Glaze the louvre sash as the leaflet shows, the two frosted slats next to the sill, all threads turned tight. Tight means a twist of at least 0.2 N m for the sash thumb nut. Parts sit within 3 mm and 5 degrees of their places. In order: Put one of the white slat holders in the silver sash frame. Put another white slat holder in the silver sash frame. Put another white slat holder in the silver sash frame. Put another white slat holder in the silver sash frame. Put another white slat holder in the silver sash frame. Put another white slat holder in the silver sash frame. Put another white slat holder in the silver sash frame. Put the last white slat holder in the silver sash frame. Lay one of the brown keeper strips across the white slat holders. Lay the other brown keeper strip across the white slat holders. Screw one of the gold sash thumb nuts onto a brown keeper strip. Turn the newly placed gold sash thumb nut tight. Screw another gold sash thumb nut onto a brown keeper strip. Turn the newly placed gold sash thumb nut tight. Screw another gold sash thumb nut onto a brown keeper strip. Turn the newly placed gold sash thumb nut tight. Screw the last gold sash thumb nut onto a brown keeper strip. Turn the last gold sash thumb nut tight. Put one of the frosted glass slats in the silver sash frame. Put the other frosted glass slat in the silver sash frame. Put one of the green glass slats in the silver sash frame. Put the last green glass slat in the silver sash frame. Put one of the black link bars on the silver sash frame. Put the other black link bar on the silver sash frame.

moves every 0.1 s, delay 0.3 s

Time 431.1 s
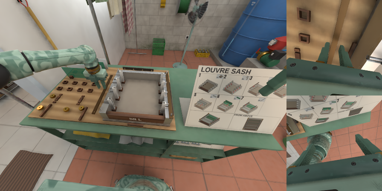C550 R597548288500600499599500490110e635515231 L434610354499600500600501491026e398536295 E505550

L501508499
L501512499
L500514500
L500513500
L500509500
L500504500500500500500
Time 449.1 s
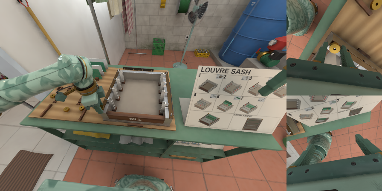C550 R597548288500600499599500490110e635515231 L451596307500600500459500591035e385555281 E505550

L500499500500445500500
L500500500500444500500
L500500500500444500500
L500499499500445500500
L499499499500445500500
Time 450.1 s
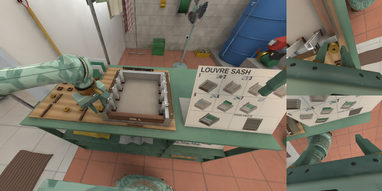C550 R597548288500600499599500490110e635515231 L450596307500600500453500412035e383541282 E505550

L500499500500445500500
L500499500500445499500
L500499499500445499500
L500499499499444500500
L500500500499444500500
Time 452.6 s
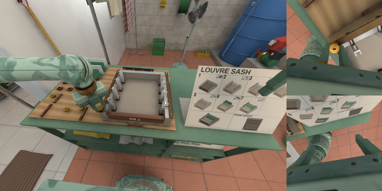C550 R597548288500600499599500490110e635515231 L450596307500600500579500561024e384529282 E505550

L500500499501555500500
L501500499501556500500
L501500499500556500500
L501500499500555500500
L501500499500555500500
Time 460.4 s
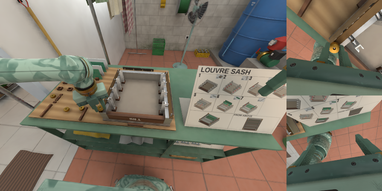C550 R597548289500600499599500490110e635515231 L451597307500600500594500535024e384531282 E505550

L501500500500556500500
L501500500500556500500
L501500500500556500500
L501500499500556500500
L502500499500555499500
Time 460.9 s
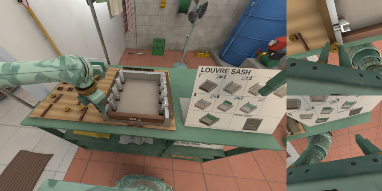C550 R597548289500600499599500490110e635515231 L450597307500600499577500436024e383535282 E505550

L502500499500556499500
L502500499500556499500
L502500499500556499500
L502500498500556499500
L502500498500556499500
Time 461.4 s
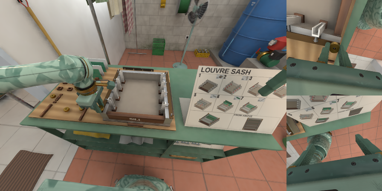C550 R597548289500600499599500490110e635515231 L450597307499600500471500404024e383541282 E505550

L502500498500556499500
L502500498500556499500
L502500497500556499500
L501500497500556499500
L501500497500556499500
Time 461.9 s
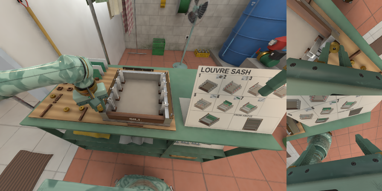C550 R597548288500600499599500490110e635515231 L450597307499600500402499478024e384546282 E505550

L501500497500555499500
L501500497500555499500
L500500497500556500500
L500500498500556500500
L500500498500555500500
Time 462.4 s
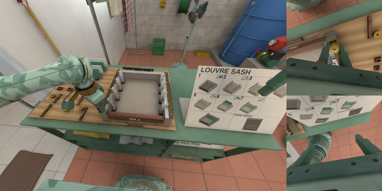C550 R597548288500600499599500490110e635515231 L450597307500600501433499574024e384552281 E505550

L500500498500539500500e503512499
L500500498500516500500
hold
hold
L500500498500500500511
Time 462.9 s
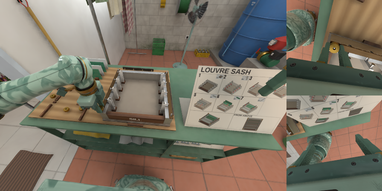C550 R597548288500600499599500490110e635515231 L450597307500600500503500600024e385557280 E505550

hold
hold
hold
L500500500500493500500
L500500500500472500500
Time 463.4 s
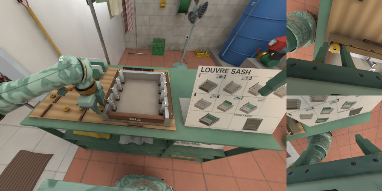C550 R597548288500600499599500490110e635515231 L451597307500600500505500600035e385557281 E505550

L500499500500453500500
L499499500500445500500
L499499499500444500500
L500499499500445500500
L500499500500445500500
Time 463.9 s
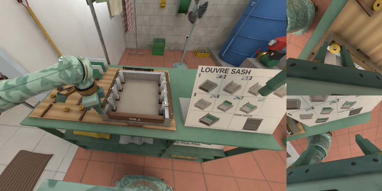C550 R597548288500600499599500490110e635515231 L450597307500600500447500585035e384553281 E505550

L500499500500445500500
L500499500500444500500
L500500500500444500500
L500500500500445500500
L500499499500445500500
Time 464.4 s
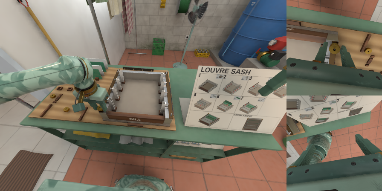C550 R597548288500600499599500490110e635515231 L450597307500600500400500495035e383547282 E505550

L500499499500444500500
L500499499500445499500
L500499500500445499500
L500499500499445500500
L500500500499444500500
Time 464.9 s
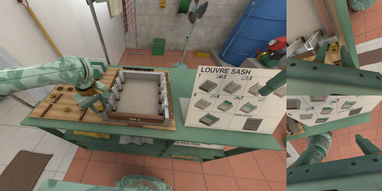C550 R597548288500600499599500490110e635515231 L450597307500600500446500416035e383543282 E505550

L500500500500444500500
L499499499500445500500
L500499499499445500500
L500500499499444500500
L500500500500445500500
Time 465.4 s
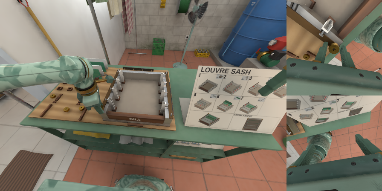C550 R597548288500600499599500490110e635515231 L450597307500600500547500412035e383538282 E505550

L500499500500445500500
L500499500500445500500
L500499499500444500500
L500499499500445500500
L500499500500452500500
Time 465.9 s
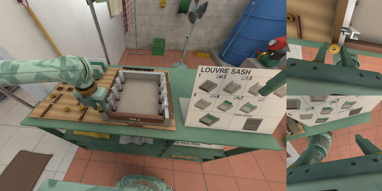C550 R597548288500600499599500490110e635515231 L450597307500600500600500497035e383533282 E505550

L500500500500472500500
hold
hold
L499499499500500500465
hold
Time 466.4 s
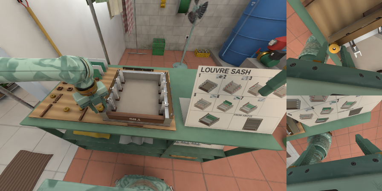C550 R597548288500600499599500490110e635515231 L451597307500600500573500568035e384530282 E505550

hold
hold
L500499500500501500500
L500499500500517500500
L500500500500540500500
L500500500500553500500
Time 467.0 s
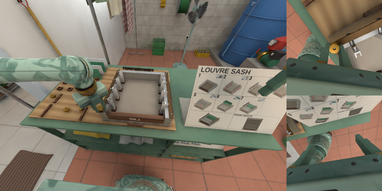C550 R597548288500600499599500490110e635515231 L450597307500600500573500568024e384529282 E505550

L500500500500555500500
L500500500500555500500
L501500500500556500500
L501500500500555500500
L501500500500555500500
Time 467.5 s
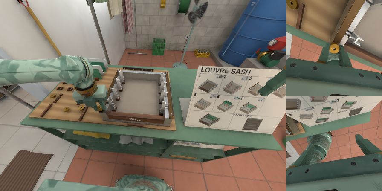C550 R597548288500600499599500490110e635515231 L450597307500600500600500493024e383534282 E505550

L501500499500556499500
L501500499500556499500
L501500499500556500500
L502500499500556500500
L502500499500555499500
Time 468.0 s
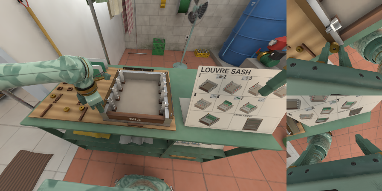C550 R597548288500600499599500490110e635515231 L450597307500600500543500410024e383538282 E505550

L502500499500555499500
L502500498500556499500
L502500498500556500500
L502500498500556499500
L502500498500556499500
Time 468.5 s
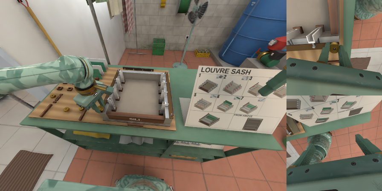C550 R597548288500600499599500490110e635515231 L450597307499600500452500412024e383542282 E505550

L501500498500555499500
L501500498500556499500
L501500498500556499500
L501500498500555499500
L501500498500555499500
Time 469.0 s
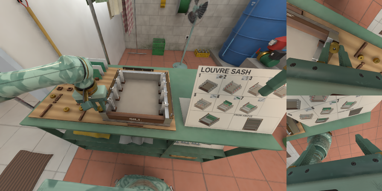C550 R597548288500600499599500490110e635515231 L450597307499600500400499499024e384547281 E505550

L501500498500556500500
L500500498500556500500
L500500498500555499500
L500500498500539499500
L500500498500516500500
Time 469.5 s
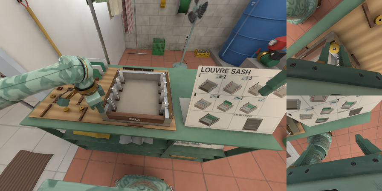C550 R597548288500600499599500490110e635515231 L450597307500600500450500587024e384553281 E505550

hold
L500500499500500500500
L500500499500500500500
hold
L500500498500500500511
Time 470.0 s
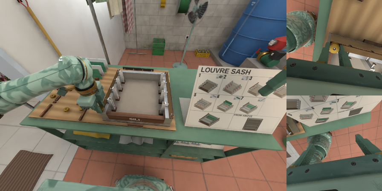C550 R597548288500600499599500490110e635515231 L450597307500600500504500600024e385556281 E505550

hold
L500500499500499500500
L500500500500483500500
L500499500500460500500
L500499500500447500500e498492501
L500499500500445500500
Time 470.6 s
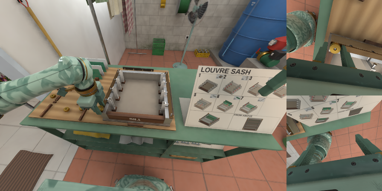C550 R597548288500600499599500490110e635515231 L451597307500600500494500600035e385556281 E505550

L500500500500445500500
L500499500500445500500
L500499499499445500500
L499499499500444500500
L499500500500444500500
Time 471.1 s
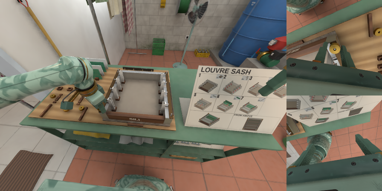C550 R597548288500600499599500490110e635515231 L451597307500600500417500556035e384551281 E505550

L500499500500445500500
L500499500500445500500
L500500499500445500500
L500500499499444500500
L500499499499444500500
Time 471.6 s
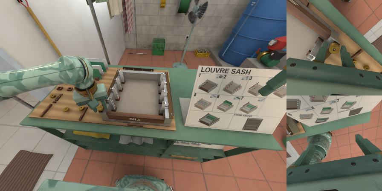C550 R597548288500600499599500490110e635515231 L450597307500600500411500455035e383546281 E505550

L500499500500445500500
L500499500500445500500
L500499500500445500500
L500500499500444500500
L500500499500445500500
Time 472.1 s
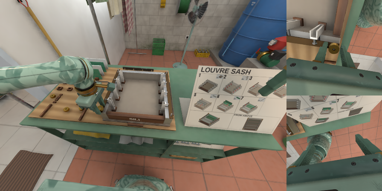C550 R597548288500600499599500490110e635515231 L450597307500600500495500400035e383541282 E505550

L500499500499445500500
L500499500499444500500
L500499499500444500500
L500499499500445500500
L500500500500445500500
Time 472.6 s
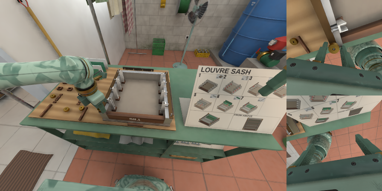C550 R597548288500600499599500490110e635515231 L450597307500600499590500457035e383535282 E505550

L500500500500445500500
L500499500500445500500
L500499499500461500500
L500499499500484500500
hold
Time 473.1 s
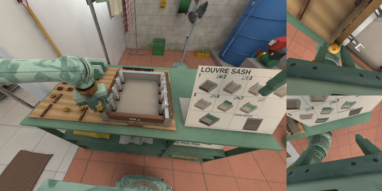C550 R597548288500600499599500490110e635515231 L451597307500600500582500557035e384530283 E505550

hold
L499500500501500500465
hold
hold
hold
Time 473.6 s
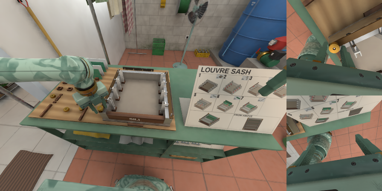C550 R597548288500600499599500490110e635515231 L450597307500600500573500568028e384530282 E505550

L500500499500507500500
L500500499500527500500
L500500499500544500500
L500500499500550500500
L500500499500552500500
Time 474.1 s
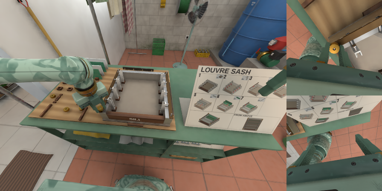C550 R597548288500600499599500490110e635515231 L450597307500600500580500560024e384530282 E505550

L501500499500552500500
L501500499500552500500
L501500499500552500500
L501500499500551500500
L501500499500551500500
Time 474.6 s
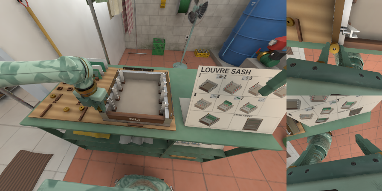C550 R597548288500600499599500490110e635515231 L450597307500600500595500469024e383534282 E505550

L501500499500552500500
L501500499500552500500
L501500499500552500500
L501500499500552500500
L501500499500547500500
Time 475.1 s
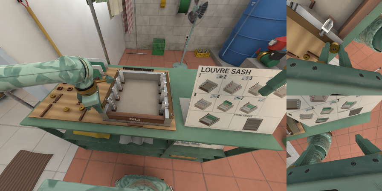C550 R597548288500600499599500490110e635515231 L450597307500600500518500402024e383539282 E505550

L501500499500534500500
L501500499500522500500
L501500499500517500500
L501500498500516500500
L501500498500516500500
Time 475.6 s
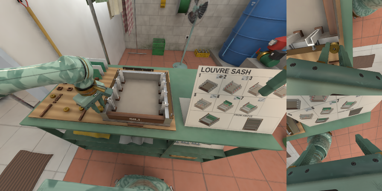C550 R597548288500600499599500490110e635515231 L450597307500600500449499414024e383542282 E505550

L501500498500516499500
L501500498500516499500
L501500498500517500500
L501500498500517500500
L501500498500515500500
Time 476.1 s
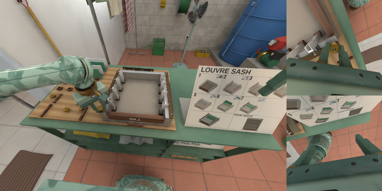C550 R597548288500600499599500490110e635515231 L450597307500600500424500435024e383544281 E505550

L501500498500511500500
L501500499500508500500
L500499499500499500500
hold
hold
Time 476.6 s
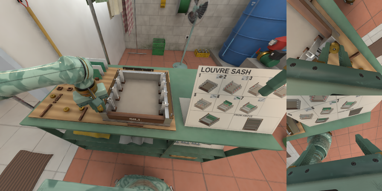C550 R597548288500600499599500490110e635515231 L450597307499600500411500454024e383545282 E505550

hold
hold
L500499500500502500500
L500499500500505500500
L500499500500505500500
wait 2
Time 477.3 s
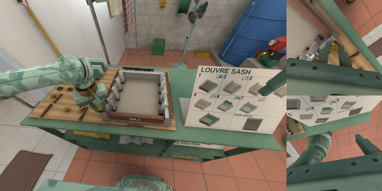C550 R597548288500600499599500490110e635515231 L450597307499600500411499454024e383545282 E505550

hold
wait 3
L500499500500501500513
hold
hold
hold
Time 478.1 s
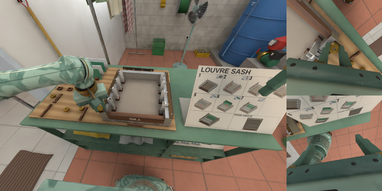C550 R597548288500600499599500490110e635515231 L450597307499600500410499456024e383545282 E505550

L499495500
L499487500500499500500
L495483500500493500500
L489485501500484500500
L481491503500473500500
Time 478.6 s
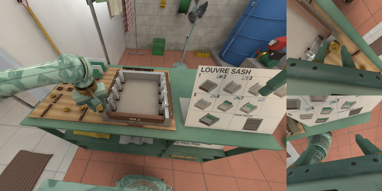C550 R597548288500600499599500490110e635515231 L450595307499600500410499457037e383545282 E505550

L475497504500463500500
L471503505500458500500
L470507505500457500500
L470510505500457501500
L470511505500456501500
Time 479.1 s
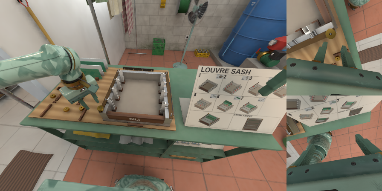C550 R597548288500600499599500490110e635515231 L441591309500600500440500420037e378540276 E505550

L470511506500456500500
L470511505500456500500
L470511505500457500500
L470511505501457500500
L470510505501456500500
